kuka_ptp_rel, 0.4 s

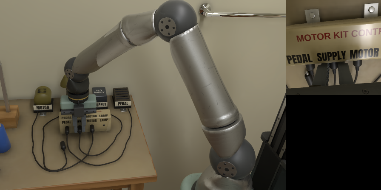R joints 39 28 0 105 1 48 50, 431 -306 35, 0 2 -100, -100 -1 0, 14. Torso joints 404. Camera 425 536 701, -20 -82 -53, -98 19 8

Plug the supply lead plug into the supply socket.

PTP_REL {A1 -0.73, A2 -0.67, A3 -0.02, A4 1.06, A5 -0.04, A6 -0.44, A7 0.73}
GRIP(0.3)
